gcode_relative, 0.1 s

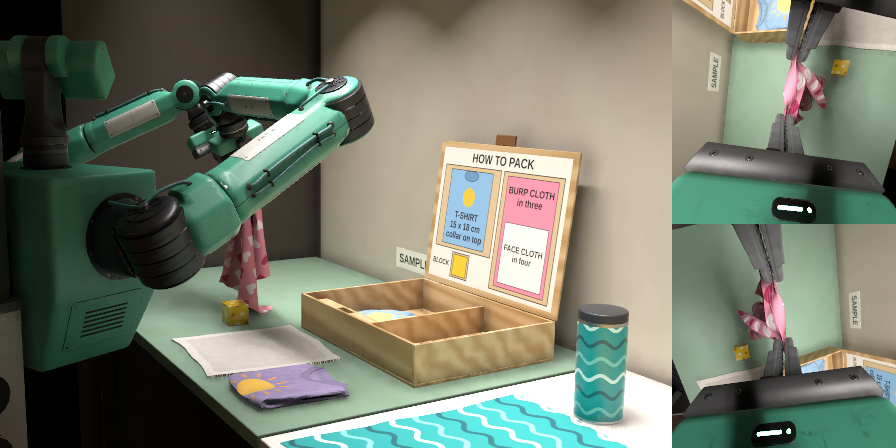R 593 37 298, 46 5 -89, 83 -38 41, 4. L 636 127 299, 22 -44 -87, -83 39 -41, 2. Base. Camera -791 -1212 493, 80 59 -15, 59 -81 0

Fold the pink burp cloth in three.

T1 G91 G1 X10.2 Y-8.0 Z-4.9 A0.0 B0.0 C0.0 S4.2
T2 G91 G1 X10.2 Y-7.9 Z-4.9 A0.0 B0.0 C0.0 S1.5
